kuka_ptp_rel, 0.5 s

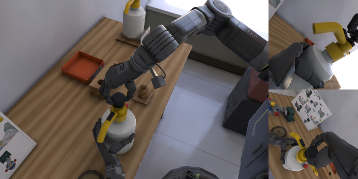R joints 109 13 -84 90 -100 73 -133, 489 80 292, -1 0 -100, 83 55 -1, 35, tips 15 22 124, 24 71 125, 6 72 125, -10 43 56, -22 42 51. L joints 21 43 -34 104 126 -17 9, 488 95 132, 5 -100 0, -100 -5 -1, 96, tips 15 17 120, 20 -115 119, 4 -115 121, -12 -114 117, -28 -106 101. Torso joints 284. Base. Camera 299 421 821, 24 -58 -78, -89 -45 6

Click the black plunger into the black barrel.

R: PTP_REL {A1 -0.95, A2 0.37, A3 -0.66, A4 0.99, A5 -1.08, A6 -0.76, A7 0.72}
R: GRIP(20.2)
R: SET_thumb({thumb_x -0.1, thumb_y 3.6, thumb_z -0.3})
L: PTP_REL {A1 0.06, A2 -0.04, A3 -0.02, A4 -0.09, A5 0.00, A6 -0.04, A7 0.01}
